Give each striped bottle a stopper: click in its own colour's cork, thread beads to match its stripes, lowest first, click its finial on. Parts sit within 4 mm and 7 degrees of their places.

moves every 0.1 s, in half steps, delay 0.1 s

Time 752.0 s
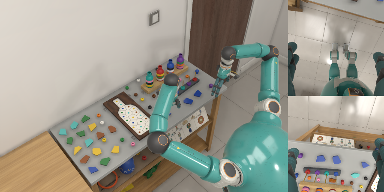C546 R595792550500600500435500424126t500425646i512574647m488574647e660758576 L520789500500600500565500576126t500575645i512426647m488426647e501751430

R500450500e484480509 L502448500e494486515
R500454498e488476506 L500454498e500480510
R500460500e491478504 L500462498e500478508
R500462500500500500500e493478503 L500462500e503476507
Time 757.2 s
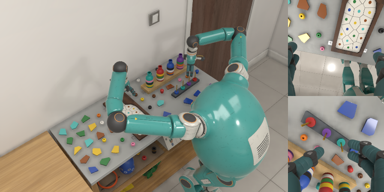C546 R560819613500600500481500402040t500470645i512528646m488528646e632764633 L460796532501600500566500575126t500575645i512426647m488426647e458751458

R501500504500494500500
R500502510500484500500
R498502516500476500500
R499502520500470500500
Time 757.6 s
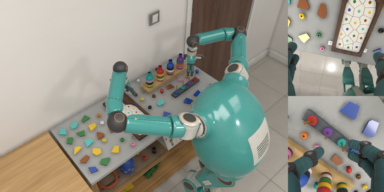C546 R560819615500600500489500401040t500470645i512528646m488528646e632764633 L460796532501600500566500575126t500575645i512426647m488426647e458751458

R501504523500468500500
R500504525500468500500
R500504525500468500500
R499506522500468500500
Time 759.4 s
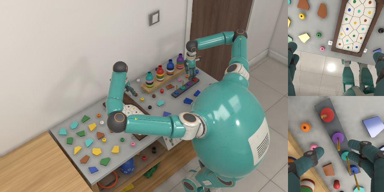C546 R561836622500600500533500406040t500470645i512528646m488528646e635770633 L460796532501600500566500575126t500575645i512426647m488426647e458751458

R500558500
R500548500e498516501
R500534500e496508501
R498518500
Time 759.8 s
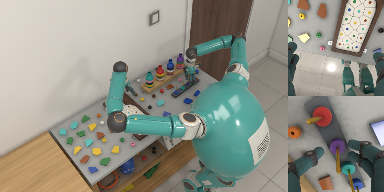C546 R561848622500600500533500406040t500470645i512528646m488528646e634775633 L460796532501600500566500575126t500575645i512426647m488426647e458750458

hold
hold
hold
R502500500t500505500i500496500m500496500
hold
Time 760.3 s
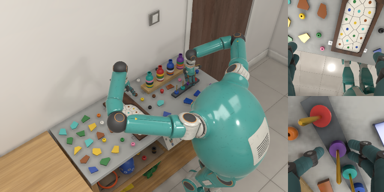C546 R561850622500600500533500406040t500471645i512528646m488528646e633776634 L460796532501600500566500575126t500575645i512426647m488426647e458750458

R500500498502498500500i500496500m500496500
Rt500504500i500496500m500496500
R500500500500500500500t500504500i500496500m500496500
Rt500504500i500496500m500496500
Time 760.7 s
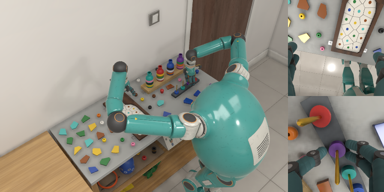C546 R561850621500600501534501406030t500476645i512523646m488523646e633776633 L460796532501600500566500575126t500575645i512426647m488426647e458750458

Rt500504500i500496500m500496500
Rt500504500i500496500m500496500
Rt500499500i500496500m500496500
Rt500503499i500498500m500498500
Rt500510496i500494498m500494498
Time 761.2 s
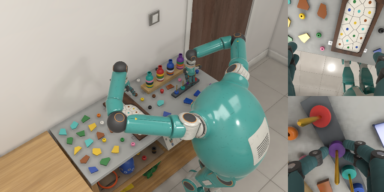C546 R561850621500600500534500406023t500479646i512519647m488519647e633776633 L460796532501600500566500575126t500575645i512426647m488426647e458750458

Rt500517494i500490496m500490496
Rt500516494i500489496m500489496
Rt500516494i500488496m500488496
R500496500t500515494
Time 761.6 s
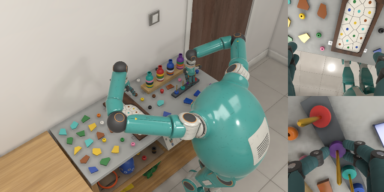C546 R561850621500600500534500406020t500481645i512519646m488519646e633776634 L460796532501600500566500575126t500575645i512426647m488426647e458750458

R500490500
R500476500
R500460500
R499446504
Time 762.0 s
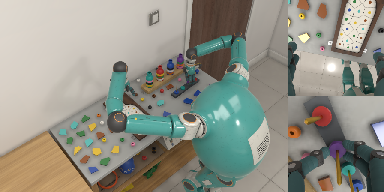C546 R561845621500600500534500406020t500482645i512519646m488519646e634774633 L460796532501600500566500575126t500575645i512426647m488426647e458750458

R498436510
R495432521
R492432535
R488438553
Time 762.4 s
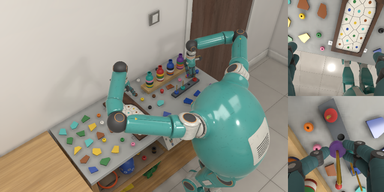C546 R560832625500600501534501406020t500482645i512519646m488519646e635769633 L460796532501600500566500575126t500575645i512426647m488426647e458750458

R482444568
R480450576
R480452579
R480452579
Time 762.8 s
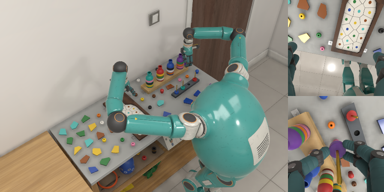C546 R557820640500600500534500406020t500482645i512519646m488519646e632767633 L460796532501600500566500575126t500575645i512426647m488426647e458750458

R480454579500500500500
R480456579
R480458576
R485466558
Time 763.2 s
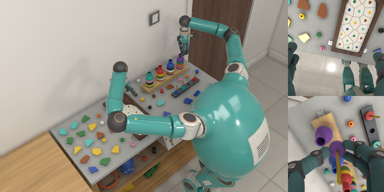C546 R551809660500600499534499406020t500482645i512519646m488519646e620767635 L460796532501600500566500575126t500575645i512426647m488426647e458750458

R491478539e475490500
R495490519e492490498
hold
hold
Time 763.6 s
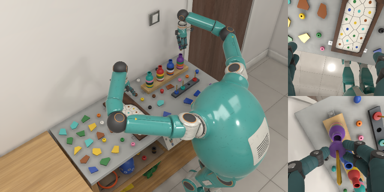C546 R550806665500600500534500406020t500482645i512519646m488519646e616765635 L460796532501600500566500575126t500575645i512426647m488426647e458751458

hold
R500516498t500518492i500485494m500485494
R499532498t500528486i500476490m500477490
R499536498499500498500t500532482i500473488m500473488
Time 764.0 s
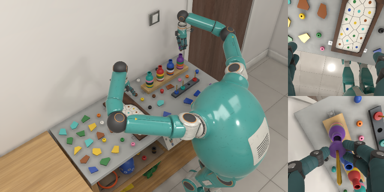C546 R550808665500600500534500406020t500482645i512519646m488518646e616766635 L460796532501600500566500575126t500575645i512426647m488426647e458751458

R499534498t500533482m500473488
R500528500i500473487
R500522500
R500520500
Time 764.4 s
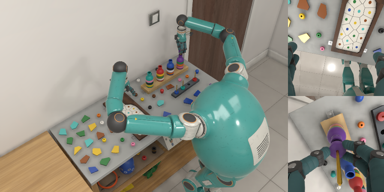C546 R550815665501600500534499406018t500482644i512518646m488518646e617769636 L460796532501600500566500575126t500575645i512426647m488426647e458751458

R500520500
R500518500
R500518500
R500516500
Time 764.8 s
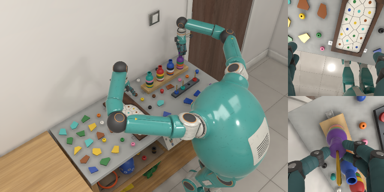C546 R550819665501600500534499406018t500482644i512518646m488518646e617770636 L460796532501600500566500575126t500575645i512426647m488426647e458751458

R500524500
R500530500
R500534500t500533481i500474488
hold
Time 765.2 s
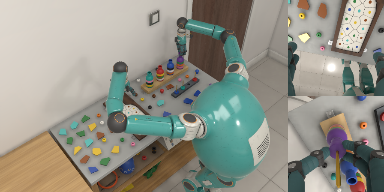C546 R550819665500600500534500406018t500483644i512518645m488518645e618771636 L460796531501600500566499575126t500575645i512426647m488426647e458751458

hold
R498524500
R498518500
R500508500
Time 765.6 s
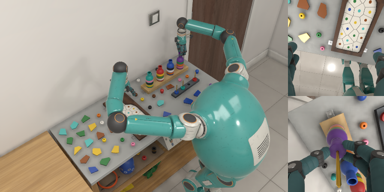C546 R550819665501600500534500406018t500483644i512518645m488518645e617771636 L460796532501600500566500575126t500575645i512426647m488426647e458751458

R500500500
R500492500
R499488498
R498488500
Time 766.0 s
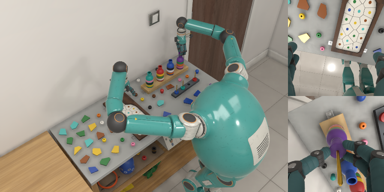C546 R550819665501600499534499406018t500483644i512519646m488518646e617771636 L460796532501600500566500575126t500575645i512426647m488426647e458751458

R500494500
hold
hold
R500504500t500525487i500479492m500479491
R500510500t500509497i500493498m500493498
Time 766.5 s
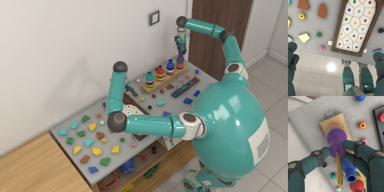C546 R550818665501600500534499406018t500483644i512519646m488518646e617770636 L460796532501600500566500575126t500575645i512426647m488426647e458751458

R500508500t500499500i500501500m500501500
Rt500498500i500502500m500502500
Rt500497500i500503500m500503500
R500498500t500497500i500504500m500504500
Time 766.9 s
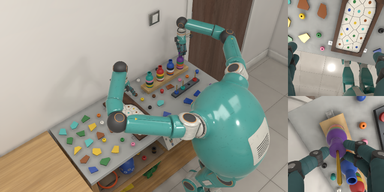C546 R550819665501600500534499406024t500480645i512521646m488521646e617771636 L460796532501600500566500575126t500575645i512426647m488426647e458751458

R500478500t500492500i500508500m500508500
R500450500t500492500i500506500
R500422498m500504500
R504406493e491460496
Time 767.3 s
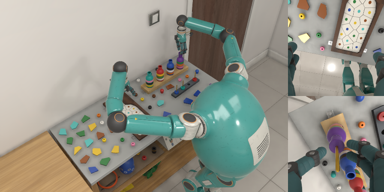C546 R550811665501600500534499406038t500472645i512528646m488528646e616767636 L460796532501600500566500575126t500575645i512426647m488426647e458751458

R518408473e510450494
R534424452500500500500e539452491
R549458431e565468486
R556484418
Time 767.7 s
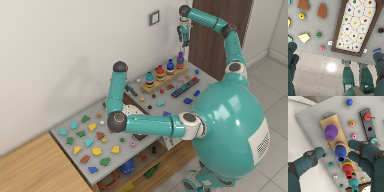C546 R553794659501600500534500406040t500471645i512528646m488528646e619759634 L460796532501600500566500575126t500575645i512426647m488426647e458750458

R559500413
R559508413500500502500
R553532422
R544558436
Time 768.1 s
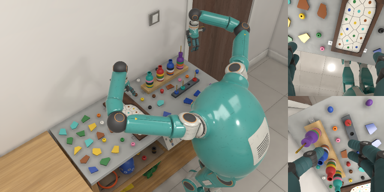C546 R566793641500600501534501406040t500471645i512528646m488528646e637755630 L460796532501600500566500575126t500575645i512426647m488426647e458750458

R525586463
R509602486
R500606498
R500600502
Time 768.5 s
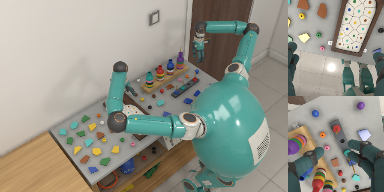C546 R573810631500600500534500406040t500471645i512528646m488528646e647754626 L460796532501600500566500575126t500575645i512426647m488426647e458750458

R500580500
R500554500
R498528500
hold
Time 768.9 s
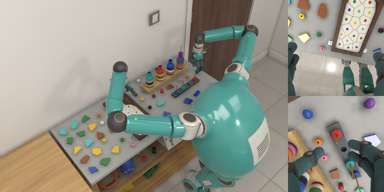C546 R573828631500600500534500406040t500471645i512528646m488528646e646759627 L460796532501600500566500575126t500575645i512426647m488426647e458750458

R500500500
hold
R500502500
R500516500
R501532502
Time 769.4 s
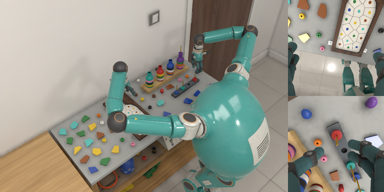C546 R573829631500600500534500406040t500471645i512528646m488528646e646759627 L460796532501600500566500575126t500575645i512426647m488426647e458750458

R501548502
R500558500502500499500
R500562500
R500560502
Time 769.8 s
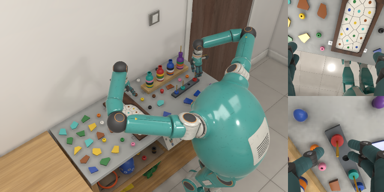C546 R573842632500600501534500406040t500471645i512528646m488528646e645764629 L460796532501600500566500575126t500575645i512426647m488426647e458750458

R500550500
R500536500
R500518500
hold
